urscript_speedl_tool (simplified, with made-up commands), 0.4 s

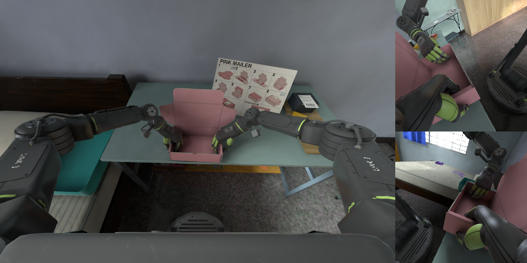R 113 605 337, -13 92 -37, -99 -13 5, 4, tips 16 42 122, 21 62 125, 4 61 125, -13 62 121, -28 62 109. L -116 604 345, -9 97 -22, -100 -8 5, 4, tips 16 -32 124, 22 -50 125, 4 -51 125, -13 -51 122, -27 -50 109. Base. Head 0 53. Camera 1433, 0 80 61, 100 0 0

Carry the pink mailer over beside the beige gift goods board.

right: speedl(in_tool([-0.001, -0.002, 0.000, 0.00, 0.00, 0.00]), a=5)
right: rq_move(255)
right: set_thumb([0.000, 0.000, 0.000])
right: set_index([0.000, 0.000, 0.000])
right: set_middle([0.000, 0.000, 0.000])
right: set_ring([0.000, 0.000, 0.000])
right: set_little([0.000, 0.000, 0.000])
left: speedl(in_tool([-0.001, -0.002, 0.000, 0.00, 0.00, 0.00]), a=5)
left: rq_move(255)
left: set_thumb([0.000, 0.000, 0.000])
left: set_index([-0.002, 0.005, -0.002])
left: set_middle([0.000, 0.000, 0.000])
left: set_ring([0.000, 0.002, -0.001])
left: set_little([-0.001, -0.003, 0.002])
set_base([0.013, -0.281, 0.020])
set_head([0.00, 0.00])
